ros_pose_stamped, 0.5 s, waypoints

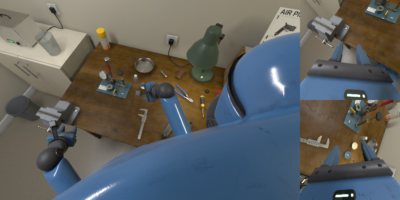R 454 -194 190, 60 19 -78, 80 -15 58, 68. L 435 227 206, 69 -8 -71, -37 -89 -26, 42. Base. Head -29 63. Camera 85 -31 872, 40 -22 -89, -48 -88 0
right_pose: {position: {x: 0.4536, y: -0.1936, z: 0.1899}, orientation: {x: 0.694, y: 0.637, z: 0.303, w: 0.143}}
right_gripper: {position: 0.0676}
left_pose: {position: {x: 0.4346, y: 0.2275, z: 0.2062}, orientation: {x: -0.898, y: 0.227, z: -0.375, w: 0.048}}
left_gripper: {position: 0.0418}
base: {forward: 0.0000, left: 0.0000, turn_left: 0.000}
head: {pan: -0.505, tilt: 1.098}

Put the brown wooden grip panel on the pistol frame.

right_pose: {position: {x: 0.4727, y: -0.2670, z: 0.1696}, orientation: {x: 0.419, y: 0.858, z: 0.146, w: 0.259}}
left_pose: {position: {x: 0.4346, y: 0.2277, z: 0.2061}, orientation: {x: -0.898, y: 0.227, z: -0.375, w: 0.047}}
base: {forward: 0.0000, left: 0.0001, turn_left: 0.000}
head: {pan: -0.504, tilt: 1.098}
